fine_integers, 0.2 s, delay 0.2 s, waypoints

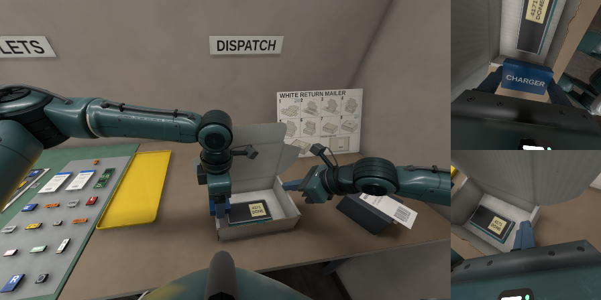R 413 -200 909, 48 48 -73, 72 -69 1, 0. L 355 14 939, 0 1 -100, -99 -13 0, 84. Base. Head -1 38. Camera 114 -1 1289, 79 -1 -61, -2 -100 0
41317,-20046,90933,-24749,-10582,-9742,0,35536,1411,93880,-23566,20661,60,8435,0,0,0,-170,6626

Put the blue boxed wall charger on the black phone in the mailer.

41368,-20152,90037,-24837,-10496,-9568,1,37383,-7621,90880,-23694,20601,30,8053,17,23,-2,-113,6630
